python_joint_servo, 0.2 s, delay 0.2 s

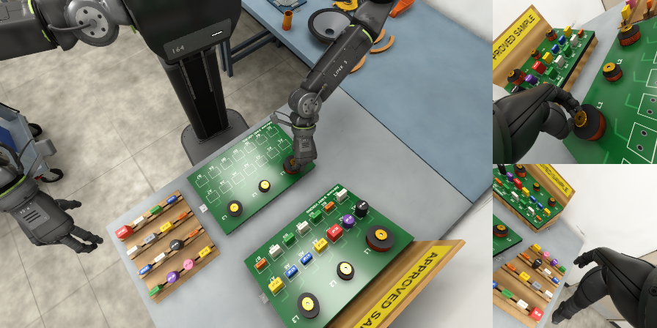R joints 23 101 -20 115 -89 53 -164, 456 -408 245, 0 0 -100, 99 14 0, 81, tips 13 -10 104, 20 86 105, 5 88 105, -9 34 56, -18 33 51. L joints 97 39 -126 113 36 -44 84, 507 111 44, 1 0 -100, -94 35 -1, 0, tips 1 -40 97, 21 -52 105, 6 -51 104, -8 -36 47, -18 -35 42. Torso joints 743. Base. Camera 658 -136 702, -32 15 -94, 48 88 -2
right.servo_j([0.410, 1.765, -0.346, 2.014, -1.551, 0.927, -2.858])
right.gripper.move(0.081)
right.move_thumb(0.013, -0.010, 0.104)
right.move_index(0.020, 0.086, 0.105)
right.move_middle(0.005, 0.088, 0.105)
right.move_ring(-0.009, 0.034, 0.056)
right.move_little(-0.018, 0.033, 0.051)
left.servo_j([1.690, 0.687, -2.204, 1.981, 0.631, -0.776, 1.465])
left.gripper.move(0.000)
left.move_thumb(0.001, -0.040, 0.097)
left.move_index(0.021, -0.052, 0.105)
left.move_middle(0.006, -0.051, 0.104)
left.move_ring(-0.008, -0.036, 0.047)
left.move_little(-0.018, -0.035, 0.042)
torso.move(0.743)
base.move(0.000, 0.000, 0.000)

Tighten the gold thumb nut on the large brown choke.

right.servo_j([0.526, 1.387, -0.228, 2.122, -1.842, 1.329, -2.679])
right.gripper.move(0.048)
right.move_thumb(0.013, 0.010, 0.105)
right.move_index(0.020, 0.066, 0.106)
right.move_middle(0.005, 0.068, 0.105)
right.move_little(-0.018, 0.032, 0.050)
left.servo_j([1.681, 0.706, -2.192, 1.991, 0.641, -0.749, 1.400])
left.gripper.move(0.013)
left.move_thumb(0.004, -0.027, 0.103)
left.move_index(0.021, -0.055, 0.106)
left.move_middle(0.007, -0.054, 0.105)
base.move(0.000, 0.000, -0.001)
